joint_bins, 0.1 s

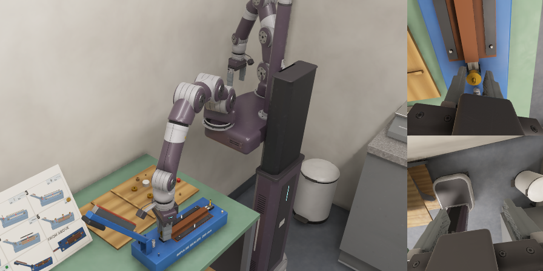R joints 20 10 7 136 0 27 -21, 303 -278 253, 0 0 -100, 0 -100 0, 94. L joints 106 54 14 80 0 33 143, -66 633 92, 0 -1 -100, -93 36 0, 31. Torso joints 780. Base. Camera -810 1409 1127, 52 -68 -51, -77 -63 5

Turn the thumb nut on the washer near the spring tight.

128 128 128 128 128 128 128 255 128 128 128 128 128 128 128 85 128 128 128 128
